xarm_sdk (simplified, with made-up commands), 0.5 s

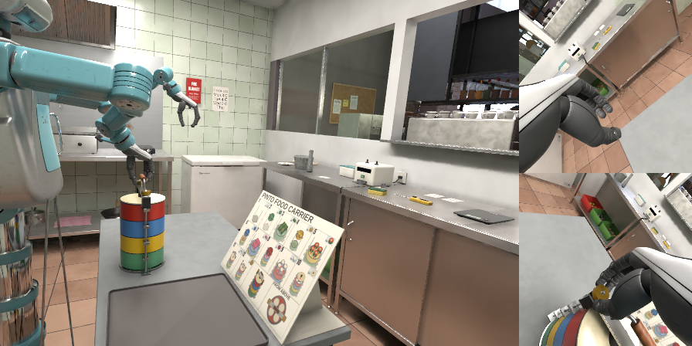R 378 25 1053, 0 0 -100, 92 40 0, 19, tips 11 29 124, 24 62 125, 6 63 125. L 598 250 1257, 0 0 -100, -100 0 0, 28, tips 15 -25 125, 21 -68 126, 4 -69 125. Base. Camera 273 -1104 1279, 45 88 -16, 89 -45 6
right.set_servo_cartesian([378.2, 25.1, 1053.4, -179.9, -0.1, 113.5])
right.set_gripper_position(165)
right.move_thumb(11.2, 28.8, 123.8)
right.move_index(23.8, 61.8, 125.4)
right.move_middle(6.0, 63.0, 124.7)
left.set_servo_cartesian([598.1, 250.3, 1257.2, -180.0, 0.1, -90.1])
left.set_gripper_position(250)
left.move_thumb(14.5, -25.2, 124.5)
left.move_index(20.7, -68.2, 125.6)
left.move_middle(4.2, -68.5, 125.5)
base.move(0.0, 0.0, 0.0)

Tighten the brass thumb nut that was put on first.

right.set_servo_cartesian([378.9, 24.9, 1053.9, -179.9, -0.2, 93.4])
right.set_gripper_position(23)
right.move_thumb(19.9, 60.0, 111.6)
right.move_index(21.0, 47.1, 119.1)
right.move_middle(5.3, 46.7, 117.3)
left.set_servo_cartesian([598.2, 250.2, 1257.5, -180.0, 0.1, -90.1])
left.set_gripper_position(251)
left.move_thumb(14.7, -24.7, 124.5)
left.move_index(20.7, -68.3, 125.6)
left.move_middle(4.2, -68.7, 125.5)
base.move(0.1, 0.0, 0.0)
